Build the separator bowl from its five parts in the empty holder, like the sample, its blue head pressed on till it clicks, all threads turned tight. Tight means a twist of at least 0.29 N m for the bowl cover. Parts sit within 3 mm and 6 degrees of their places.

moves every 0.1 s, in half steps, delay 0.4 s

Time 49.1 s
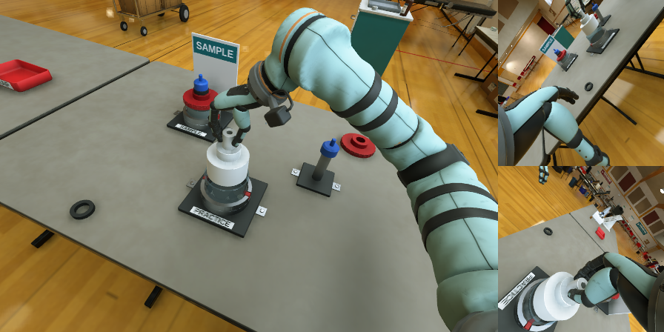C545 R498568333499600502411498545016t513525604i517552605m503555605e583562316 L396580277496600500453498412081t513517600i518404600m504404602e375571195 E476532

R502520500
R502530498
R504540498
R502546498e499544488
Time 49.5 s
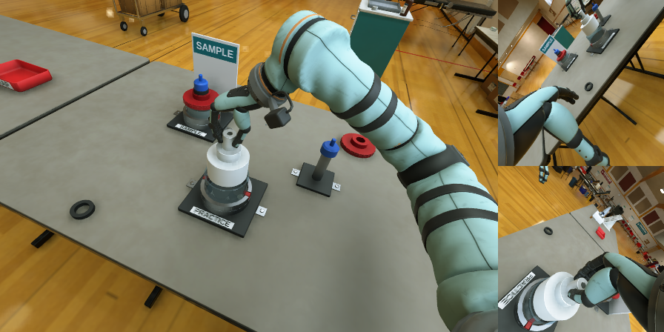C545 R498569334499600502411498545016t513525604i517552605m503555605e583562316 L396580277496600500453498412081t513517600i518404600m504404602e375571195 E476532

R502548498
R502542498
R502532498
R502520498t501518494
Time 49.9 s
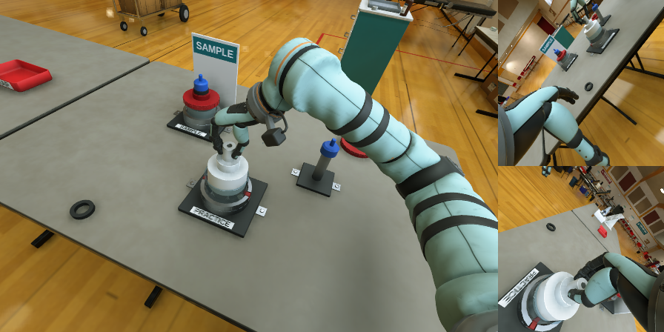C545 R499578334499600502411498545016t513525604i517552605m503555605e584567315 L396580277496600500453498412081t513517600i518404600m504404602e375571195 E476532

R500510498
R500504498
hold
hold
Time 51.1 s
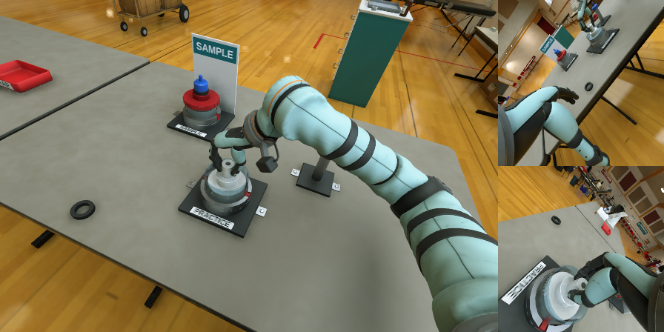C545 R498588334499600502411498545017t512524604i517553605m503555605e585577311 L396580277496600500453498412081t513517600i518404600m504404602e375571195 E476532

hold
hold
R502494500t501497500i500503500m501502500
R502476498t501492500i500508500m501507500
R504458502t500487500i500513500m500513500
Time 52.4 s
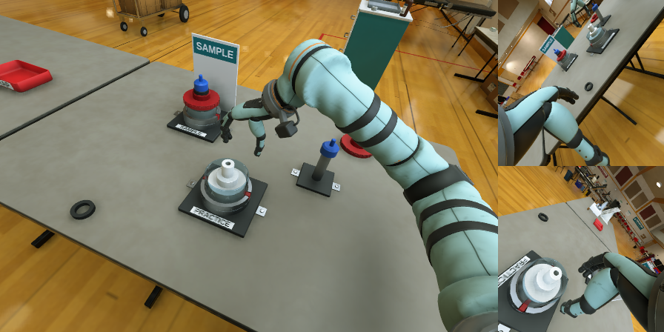C545 R507578344499600502414498551059t513504604i518575605m503576605e588569313 L396580277496600500453499412081t513517600i518404600m504404602e375571195 E476532

R578516566500518500500e509508489
R582516562502518498500e511504489
R585516555502518498500e512504491
R589516549500518500500e512504491
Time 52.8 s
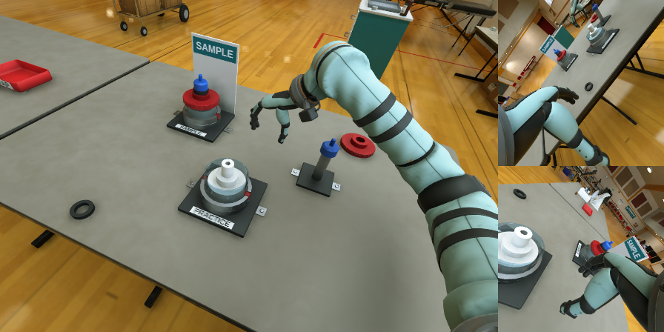C545 R522582361499600501421499561060t513503604i518576605m504576605e594571309 L396579277496600500453498412081t513517600i518404600m504404602e375571195 E476532

R593516545500520498500e511502489
R594516539502520498500e511502489
R596516531502518498500
R600516524500518498500
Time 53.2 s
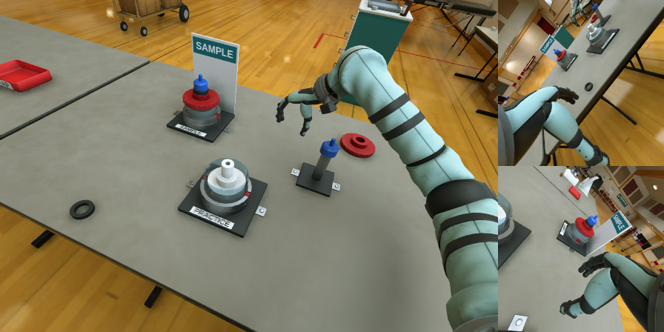C545 R539586375499600501430499571060t513503604i518576605m504576605e597572306 L396580277496600500453498412081t513517600i518404600m504404602e375571195 E476532

R601516520500518498500
R601516516500518498500
R601516514500516500500
R601514514502516498500
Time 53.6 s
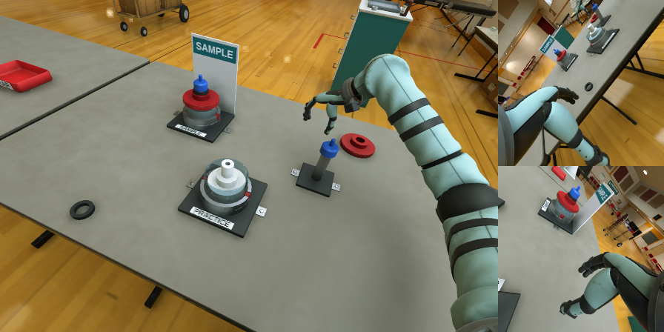C545 R559590384499600500440499580060t513503604i518576605m504576605e601572304 L396580277496600500453498412081t513517600i518404600m504404602e375571195 E476532

R601514512502518498500
R595516511500516498500
R566524506500512498500
R536528502
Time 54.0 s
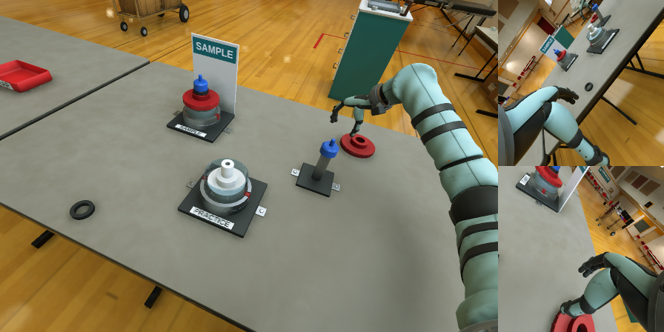C545 R579594389499600500449500586060t513503604i518576605m504576605e605570301 L396580277496600500453498412081t513517600i518404600m504404602e375571195 E476532

R514518501
R502504500500502498500
hold
R500494496
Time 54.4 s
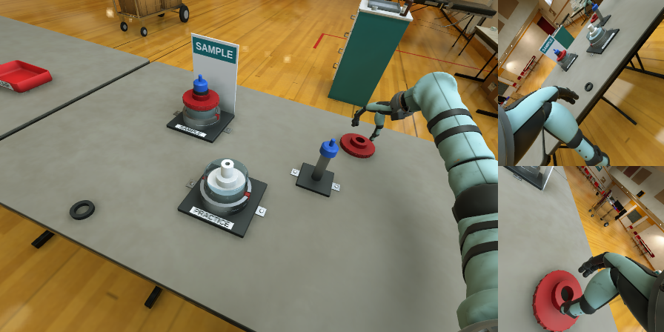C545 R598599393499600500460500592060t513503604i518576605m504576605e605569301 L396580277496600500453498412081t513517600i518404600m504404602e375571195 E476532

R500498496 L502498500t500496502i500501501m500503502
R498512498 L513506513500498500500t500491504i500506504m500508503
R498526498 L524516531500496500500t500488504i500510505m500512503
R500530498 L539528552500494498500t500489503i500513504m500511502
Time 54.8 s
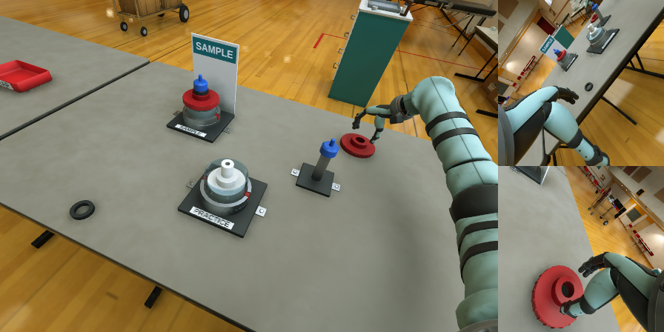C545 R600601394500600500461500592060t513503604i518576605m504576605e605570302 L396580277496600500453498412081t513517600i518404600m504404602e375571195 E476532

R500526496t500504500i500497500m500497500 L554536569502492498500t500492502i500512502m500510501e522540577
R500514496t500506500i500491500m500492500 L560540577502490498500t500497500i500509500m500512500
Rt500506500i500493500m500489500 L560540579502490498500t500498500i500510500m500510500
Rt500506500i500495500m500495500 L560540579502490498500i500505500m500505500
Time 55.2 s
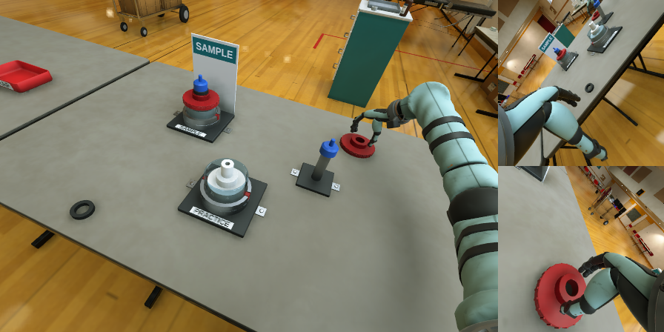C545 R599605394500600500461500592060t513503604i518576605m504576605e604571301 L399583283496600500455498411081t513508604i518411604m504414605e375572199 E476532

Rt500501500i500499500m500500499 L560542577502490498500t500495500i500505500m500503500e550540579
Rt501518498i500489499m500496499 L560540577504490498500t500495500e556540573
Rt502534492i500478496m500489497 L556540573504490498500t500495500e558534565
Rt504545484i499470492m500484496 L541540550t500496500e546530541
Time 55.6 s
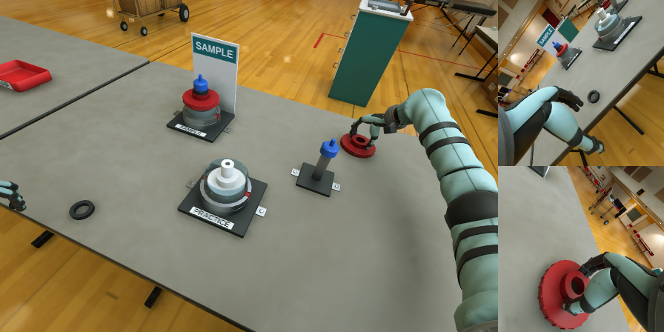C545 R599608393500600500461500592048t513508604i518569605m504568606e604573300 L411592301498600499461498408064t513502604i518425605m504426605e379579216 E476532

R498492496t504542485 L523538525502496500500i500502500m500501500
R498474496m501483495 L508522508t501488500i500508500m500504500
R494452496502498500500t504537488i500474494m501485497 Lt500498500i500501500m500501500
R480430493502490500500t503531492i500479496m501488498 L500498498i500497500m500499500
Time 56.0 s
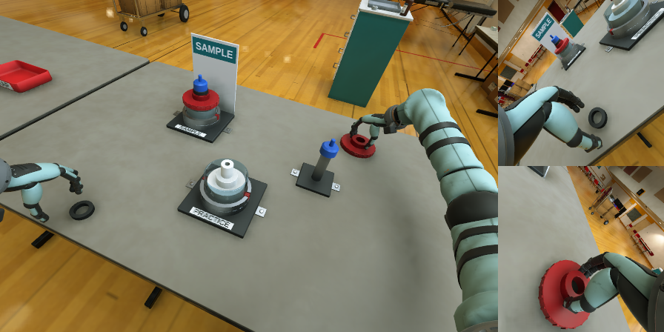C545 R599608393500600500461500592044t513511604i518568605m503568605e604573300 L421600316500600499467499406057t513497605i518428605m504428605e389586232 E476532

R463418490500482500500t501523495i500484497m501491498
R447434489500472500500t500517497i499488498m501493499
R435460488502466500500t500512498i499491499m500495499
R433476488502464500500t500510499i499493499m500496499
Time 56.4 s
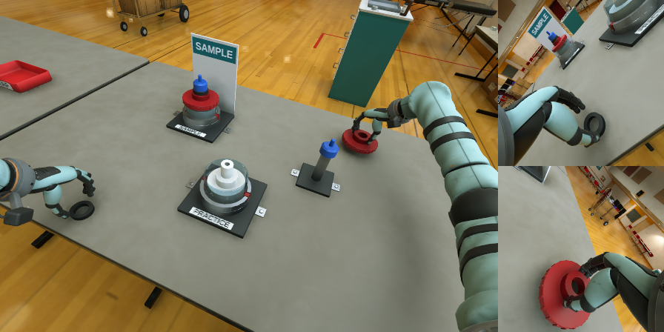C545 R598602393500600501459500591043t513511605i518567605m503567605e605571301 L424606320500600500469500405047t513490605i518432605m504430605e393589234 E476532

R431482486500462498500t501511499
R431484486500462498500t501518498i499489499m500494499
R431484486502464500500t502527495i499484497m500491498
R429484486502464500500t503535491i499478495m501488497
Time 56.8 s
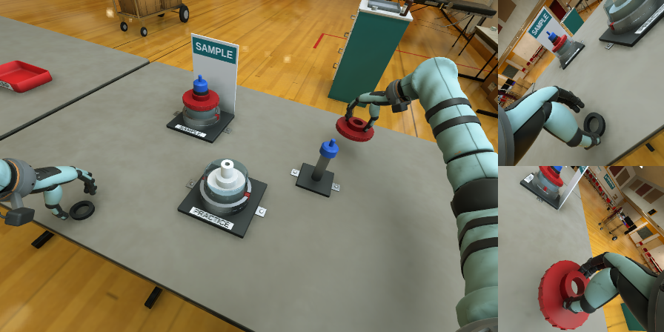C545 R587591391501600502441499580045t513510604i518567605m503567605e604567303 L425606320500600500469500405052t513493605i518428605m504429605e393590235 E476532

R431484486500462498500
R433484484500464498500t503533491
R433484482502464500500t502531492i499480495
R435482480502464500500t502528493i499482496m500489497
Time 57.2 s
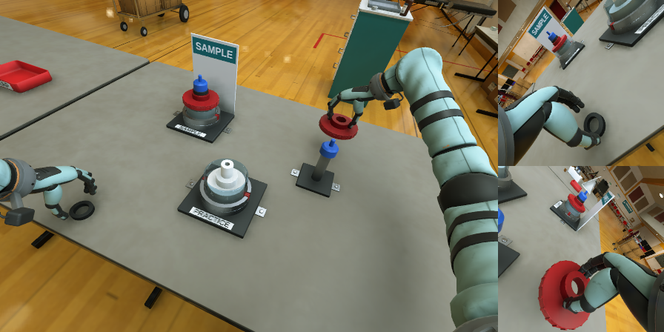C545 R572588388501600503421499561044t513510604i518567605m503567605e600568305 L425606320500600500469500405052t513493605i518428605m504429605e393589235 E476532

R437482478500464498500t502524495i499484497m500491498
R439484475500464498500t501521496i499486498m500492499
R438484471500464498500t501519497i499488498m501493499
R440484469500464498500t501517498i499489499m501494499
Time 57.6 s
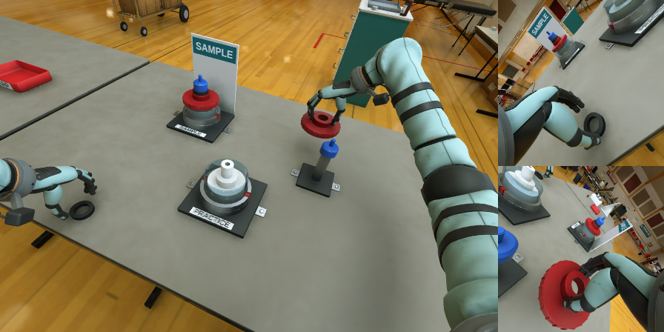C545 R558585384502600504407500536043t513511605i518567605m504567605e594568309 L425606320500600500469500405052t513493605i518428605m504429605e393589235 E476532

R442484469500464498500
R444484465500464498500t501518497
R446484463500464498500t501524495i500485497m500491498e467500516
R446484461500464498500t502527494i500482496m500490498
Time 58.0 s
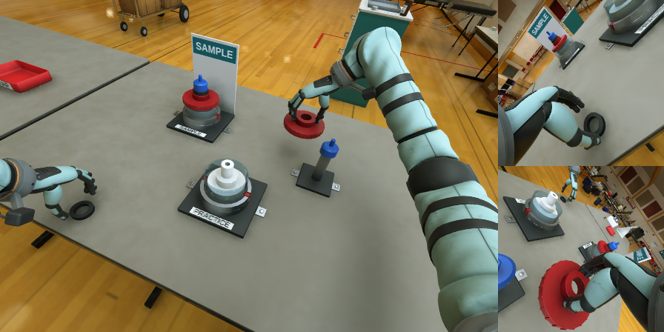C545 R545583378503600505400502510044t513510605i518567605m503567606e589567312 L425606320500600500469500405052t513493605i518428605m504429605e393589234 E476532

R446484459500464498500t502529493i499481496m501489497
R450484457500464496500
R449484455500464496500i499482496
R451484451500464498500t502527494i499483497m500491498
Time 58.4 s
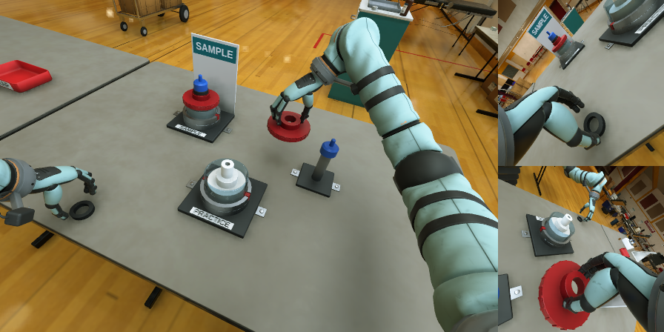C545 R534580371503600506401504485044t513510605i518567606m503567606e583566315 L425606320500600500469500405052t513493605i518428605m504429605e393589235 E476532

R453484449500464498500t501524495i499485497
R453484449500464496500t501522496i499486498m500492499
R453484449498464496500t501520497i499488498m501493499
R453484449498464496500t501519497
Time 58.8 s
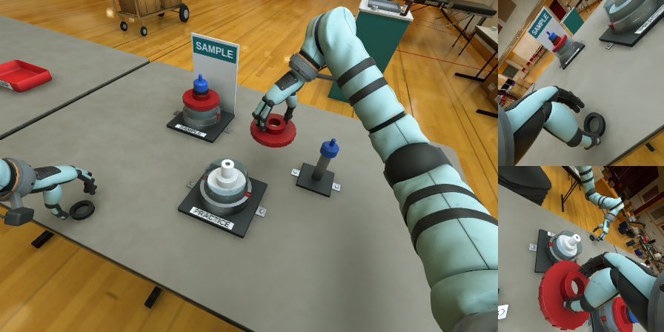C545 R522577360504600508411507456044t513510605i518567605m504567605e578564317 L425606320500600500469500405052t513493605i518428605m504429605e393589235 E476532

R453484449500464496500t501518497i499489498m501493498
R453484449500464496500e469474512
R453486449498466496500t501522496i500486498m501492498e470468510
R457496452498468496500t501526495i500483497m501491498e468478508
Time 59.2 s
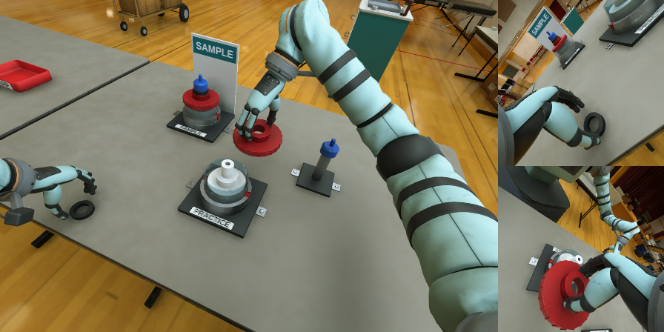C545 R512575349504599509427509433044t513510605i517567605m503567606e574561319 L425606320500600500469500405052t513493605i518428605m504429605e393589235 E476532

R464508458500472498500t502529493i499481496m501490497e472486506 L500496498
R478524473500482500500e484504503
R493534490t502528494m500490498
R502524498i499482497
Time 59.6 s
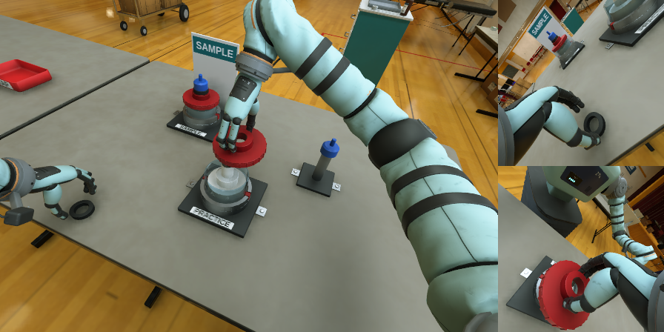C545 R503572338505599510447512416044t513510604i518567605m504567605e568555321 L425606320500600500469500405052t513493605i518428605m504429605e393589235 E476532

Rt502526494i499483497
Rt502525495i499485497m501491498
Rt501523496i500486498m501492499
Rt501521497i500487498
